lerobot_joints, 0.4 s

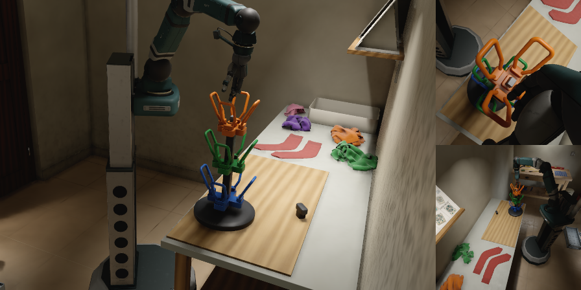R joints 60 28 71 86 -116, 290 -476 1365, -37 -44 -82, 42 71 -57, 50, tips 17 8 122, 17 91 125, 5 55 108. Torso joints 848. Base. Camera 64 -1761 1727, 14 91 -39, 99 -13 7
{"j1.pos": 60.2, "j2.pos": 27.5, "j3.pos": 71.1, "j4.pos": 86.3, "j5.pos": -116.4, "grip.pos": 52, "thumb_x.pos": 17.4, "thumb_y.pos": 8.4, "thumb_z.pos": 122.4, "index_x.pos": 17.0, "index_y.pos": 90.8, "index_z.pos": 124.8, "middle_x.pos": 4.6, "middle_y.pos": 55.5, "middle_z.pos": 108.1, "t1.pos": 848.2, "forward.pos": 0.0, "left.pos": 0.0, "turn_left.pos": 0.0}

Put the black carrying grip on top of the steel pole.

{"j1.pos": 60.2, "j2.pos": 27.5, "j3.pos": 71.1, "j4.pos": 86.4, "j5.pos": -116.4, "grip.pos": 100, "thumb_x.pos": 15.0, "thumb_y.pos": -11.7, "thumb_z.pos": 123.7, "index_x.pos": 21.5, "index_y.pos": 106.3, "index_z.pos": 124.4, "middle_x.pos": 4.4, "middle_y.pos": 106.4, "middle_z.pos": 125.1, "t1.pos": 848.1, "forward.pos": 0.0, "left.pos": 0.0, "turn_left.pos": 0.0}
